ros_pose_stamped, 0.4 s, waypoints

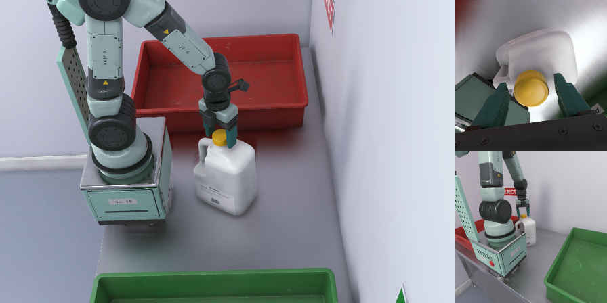R 265 13 265, 0 0 -100, 78 -63 0, 66. Camera 349 -949 1267, -5 67 -74, 100 1 -6
pose: {position: {x: 0.2649, y: 0.0128, z: 0.2650}, orientation: {x: -0.903, y: -0.429, z: 0.002, w: 0.001}}
gripper: {position: 0.0665}

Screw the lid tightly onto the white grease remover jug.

pose: {position: {x: 0.2652, y: 0.0138, z: 0.3131}, orientation: {x: -0.903, y: -0.430, z: 0.000, w: -0.003}}
gripper: {position: 0.0940}
